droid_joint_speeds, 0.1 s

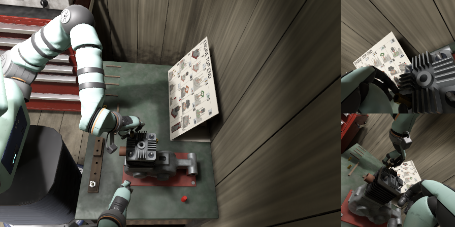R joints 70 80 -28 112 138 -79 5, 475 -185 1081, 7 20 -98, 36 91 21, 14, tips 14 20 91, 14 58 92, 6 36 62. L joints 142 40 -105 108 126 -103 156, 486 38 1042, 4 2 -100, -82 -57 -4, 12, tips 14 -22 91, 14 -57 92, 5 -36 62. Torso joints 179. Base. Camera 512 -331 1797, 12 51 -85, 99 -2 13

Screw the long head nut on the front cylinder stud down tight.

[0.03, -0.02, -0.02, 0.00, -0.02, 0.00, 0.02, 0.83, 0.000, 0.000, 0.000, 0.000, 0.000, 0.000, 0.000, 0.000, 0.000, 0.27, -0.49, -0.51, -0.64, 1.07, -0.29, 0.68, 0.90, 0.011, -0.040, 0.000, 0.013, 0.049, 0.001, 0.000, 0.000, 0.000, 0.000, 0.000, 0.000, 0.00]
